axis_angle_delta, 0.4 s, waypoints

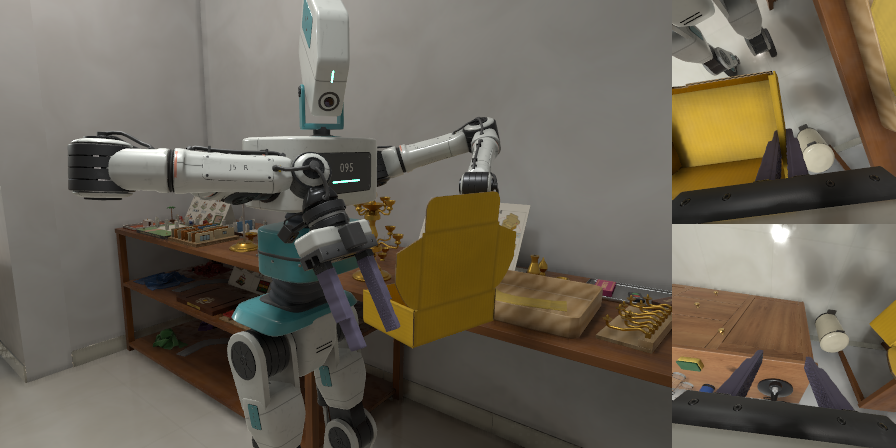R 451 -301 216, 50 0 -87, 0 100 0, 76. L 425 120 141, 4 -1 -100, 27 96 0, 9. Base. Camera 807 -794 483, -65 74 -17, 75 66 0

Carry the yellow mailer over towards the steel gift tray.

right position: 0.0 0.0 0.0; rotation: 0.91 0.34 -0.25 0.5
left position: 0.0 0.0 0.0; rotation: 0.29 -0.47 0.84 0.2; gripper: 0.0
base: 0.8 0.0 0.9
